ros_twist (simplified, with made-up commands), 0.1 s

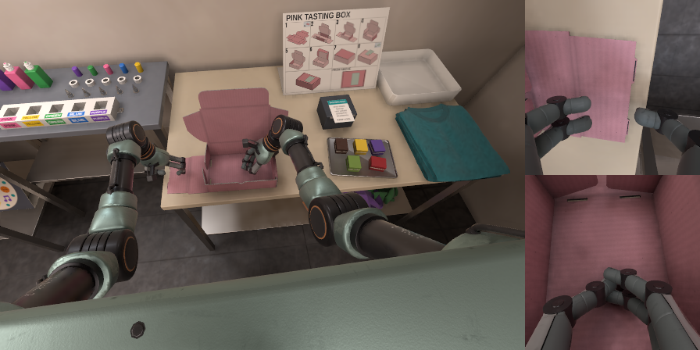R 565 -9 18, 4 54 -84, 100 -6 1, 0, tips 0 -4 143, 12 -2 144, -12 -3 138. L 570 252 24, 8 -18 -98, 6 98 -18, 43, tips 0 31 130, 12 -29 130, -12 -29 130. Base. Camera 113 -7 747, 49 -6 -87, -13 -99 0

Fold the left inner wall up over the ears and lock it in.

right_twist: {linear: {x: 0.000, y: 0.000, z: 0.000}, angular: {x: 0.00, y: 0.00, z: 0.00}}
right_gripper: {position: 0.000}
right_thumb: {thumb_x: 0.000, thumb_y: 0.000, thumb_z: 0.000}
right_index: {index_x: 0.000, index_y: 0.000, index_z: 0.000}
right_middle: {middle_x: 0.000, middle_y: 0.000, middle_z: 0.000}
left_twist: {linear: {x: -0.005, y: -0.009, z: -0.048}, angular: {x: 0.00, y: 0.00, z: 0.00}}
left_gripper: {position: 0.045}
left_thumb: {thumb_x: 0.000, thumb_y: 0.000, thumb_z: 0.000}
left_index: {index_x: 0.000, index_y: 0.000, index_z: 0.000}
left_middle: {middle_x: 0.000, middle_y: 0.000, middle_z: 0.000}
cmd_vel: {linear: {x: 0.000, y: 0.000}, angular: {z: 0.00}}
